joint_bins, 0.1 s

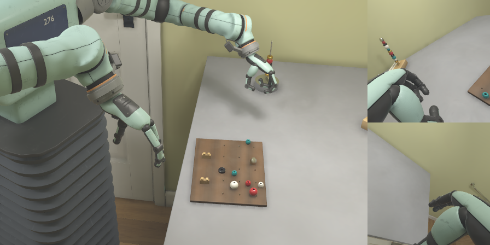R joints 100 66 -79 118 -135 90 -129, 483 -145 308, 0 0 -100, 100 0 0, 81, tips 13 -10 103, 18 89 104, 3 90 105. L joints 3 63 2 99 85 -62 45, 464 441 107, 10 -39 -92, -97 -24 0, 14, tips 15 -21 90, 14 -58 92, 5 -37 62. Torso joints 317. Base. Camera 923 -671 875, -44 67 -60, 84 55 0

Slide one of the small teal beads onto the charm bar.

128 128 128 128 128 128 128 255 128 128 128 128 128 128 128 128 128 133 120 119 128 119 130 128 45 128 128 128 128 128 128 128 128 128 128 128 128 128
